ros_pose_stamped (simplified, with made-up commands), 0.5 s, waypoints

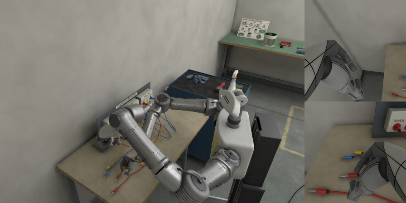R 628 175 62, 29 49 -82, 82 -57 -5, 9, tips 17 32 122, 18 69 123, 7 47 80, -11 43 71. L 602 350 462, 5 -17 -98, -96 -29 0, 10, tips 17 -32 122, 18 -70 124, 7 -47 80, -11 -43 71. Base. Camera 245 1027 1171, 20 -81 -54, -97 -24 1
right_pose: {position: {x: 0.6284, y: 0.1746, z: 0.0620}, orientation: {x: -0.848, y: -0.436, z: -0.254, w: 0.160}}
right_gripper: {position: 0.0095}
right_thumb: {thumb_x: 0.0167, thumb_y: 0.0325, thumb_z: 0.1219}
right_index: {index_x: 0.0180, index_y: 0.0691, index_z: 0.1232}
right_middle: {middle_x: 0.0072, middle_y: 0.0473, middle_z: 0.0802}
right_ring: {ring_x: -0.0107, ring_y: 0.0432, ring_z: 0.0711}
left_pose: {position: {x: 0.6021, y: 0.3499, z: 0.4619}, orientation: {x: 0.800, y: -0.593, z: 0.071, w: 0.052}}
left_gripper: {position: 0.0102}
left_thumb: {thumb_x: 0.0166, thumb_y: -0.0319, thumb_z: 0.1219}
left_index: {index_x: 0.0179, index_y: -0.0698, index_z: 0.1238}
left_middle: {middle_x: 0.0068, middle_y: -0.0467, middle_z: 0.0802}
left_ring: {ring_x: -0.0108, ring_y: -0.0435, ring_z: 0.0711}
base: {forward: 0.0000, left: 0.0000, turn_left: 0.000}

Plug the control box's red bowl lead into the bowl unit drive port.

right_pose: {position: {x: 0.6270, y: 0.2334, z: 0.0424}, orientation: {x: -0.792, y: -0.526, z: -0.258, w: 0.172}}
right_gripper: {position: 0.0093}
right_thumb: {thumb_x: 0.0165, thumb_y: 0.0329, thumb_z: 0.1219}
right_index: {index_x: 0.0178, index_y: 0.0689, index_z: 0.1231}
right_middle: {middle_x: 0.0071, middle_y: 0.0475, middle_z: 0.0804}
right_ring: {ring_x: -0.0107, ring_y: 0.0432, ring_z: 0.0712}
left_pose: {position: {x: 0.6022, y: 0.3500, z: 0.4618}, orientation: {x: 0.800, y: -0.594, z: 0.071, w: 0.052}}
left_gripper: {position: 0.0101}
left_thumb: {thumb_x: 0.0162, thumb_y: -0.0316, thumb_z: 0.1218}
left_index: {index_x: 0.0178, index_y: -0.0693, index_z: 0.1237}
left_middle: {middle_x: 0.0067, middle_y: -0.0469, middle_z: 0.0805}
left_ring: {ring_x: -0.0108, ring_y: -0.0438, ring_z: 0.0718}
base: {forward: 0.0001, left: 0.0000, turn_left: 0.000}
